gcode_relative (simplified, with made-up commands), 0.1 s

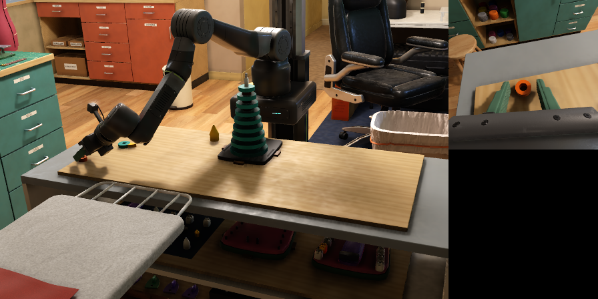R 705 -391 36, -11 -78 -62, -99 13 0, 44. Base. Camera 1922 642 662, -84 -38 -38, -40 92 -5

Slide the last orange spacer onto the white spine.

G91 G1 X-0.4 Y-1.4 Z-1.8
